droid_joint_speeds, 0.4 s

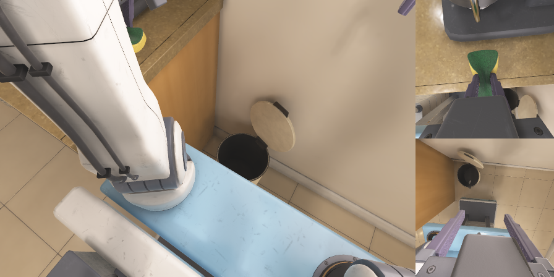R joints -21 0 85 0 95 21, 578 -68 1170, 0 0 -100, 0 -100 0, 80. L joints 39 -8 129 -21 48 64, 482 429 1004, 0 34 -94, 100 0 0, 22. Torso joints 622. Camera 213 34 1343, 38 25 -89, 54 -84 0

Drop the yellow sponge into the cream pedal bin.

[0.00, 0.00, 0.00, 0.00, 0.00, 0.00, 0.00, 0.00, 0.00, 0.00, 0.01, 0.00, -0.01, 0.87, 0.000]
